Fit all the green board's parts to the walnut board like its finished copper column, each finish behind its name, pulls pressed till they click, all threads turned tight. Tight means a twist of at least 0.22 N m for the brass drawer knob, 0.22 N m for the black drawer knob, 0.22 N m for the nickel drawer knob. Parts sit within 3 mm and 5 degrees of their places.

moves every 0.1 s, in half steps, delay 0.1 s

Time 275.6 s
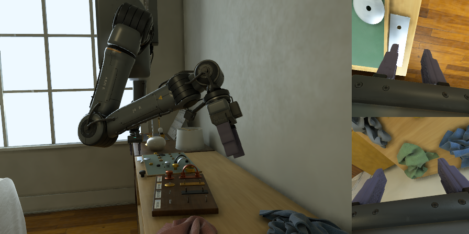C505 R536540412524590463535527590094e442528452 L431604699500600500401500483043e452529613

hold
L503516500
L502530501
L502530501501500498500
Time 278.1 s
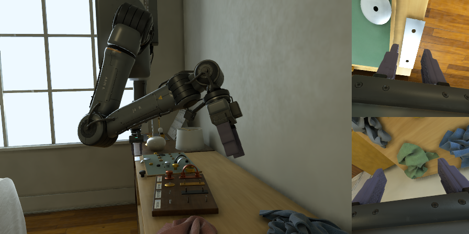C505 R536540412524590463535527590094e442528452 L434604700500600500401500483043e453529613

L501524506
L500526503
L500526500
L500524500
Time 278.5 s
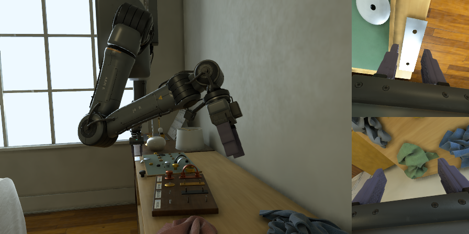C505 R536540412524590463535527590094e443528452 L434609700500600500401500483043e452528616

L500518500
L499510502
hold
L500502500500500500460
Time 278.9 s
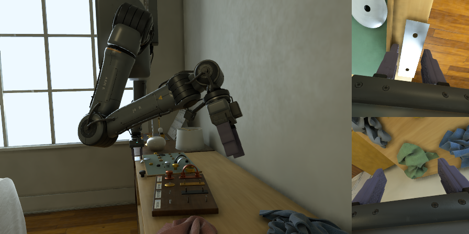C505 R536540412524590463535527590094e442528452 L434612701500600500401500484043e452528617

L500502500500500500460
L500502500500500500460
hold
L497502497499500502465
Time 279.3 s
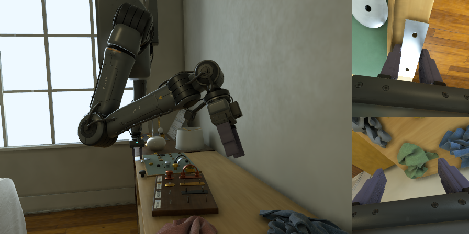C505 R536540412524590463535527590094e442528452 L434612701500600500401500484034e452528617

hold
L498502499500500500500
hold
hold
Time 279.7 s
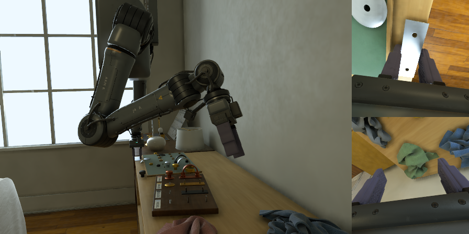C505 R536540412524590463535527590094e442528452 L434612701500600500401500484034e452528617

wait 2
L500482497
L503460497
L512434495
L526414488500502500500
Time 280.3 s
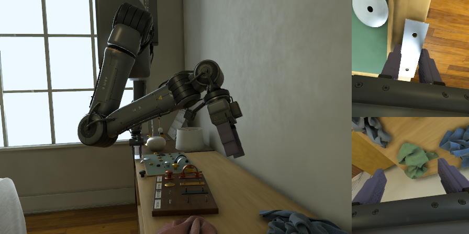C505 R536540412524590463535527590094e442528452 L434606700500600500401500484034e453529613

L552420468500510500500
L578440450498520499500
L595468438498524499500
L605486436498524499500
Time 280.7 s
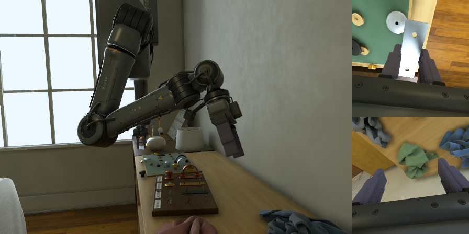C505 R536540412524590463535528590094e442528452 L448590692500600501400500494034e458532599

L606494434497524500500
L604496433500524500500
L604496433500524500500
L606496434498522499500
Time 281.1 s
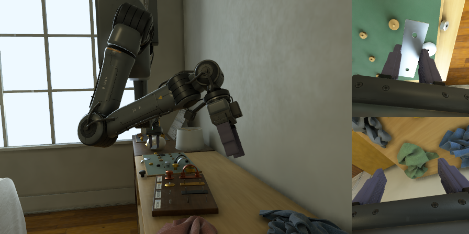C505 R536540412524590463535527590094e442528452 L471589677500600500401500512034e458533586

L605496436498522499500
L603496435500524500500
L600498429500524500500
L600496427498524499500
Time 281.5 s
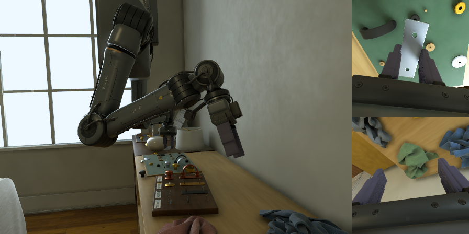C505 R536540412524590463535527590094e442528452 L494588662499600500404499529034e454533580

L595496423498526499500
L589494418498526499500e491500492
L582496410498526499500e492500494
L576496405500526500500e487498500
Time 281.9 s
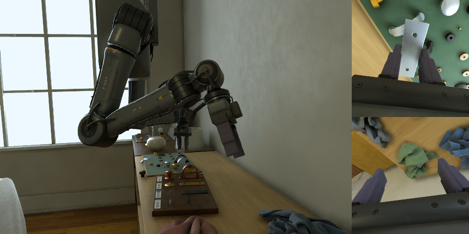C505 R536540412524590463535527590094e443528452 L515587644500600500412500547034e451532579

L567496400500528500500
L558496392498528499500
L549496387498528499500
L539496384498528499500
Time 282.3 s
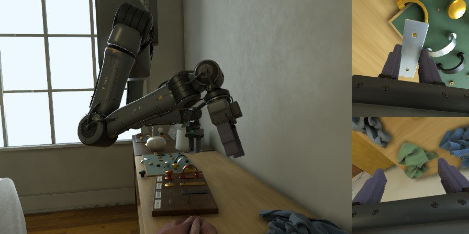C505 R536540412524590463535527590094e442528452 L529586621500600500424500564034e448532581

L529496384500528500500
L520496379500528500500
L510496378498526499500
L500496378497526500500
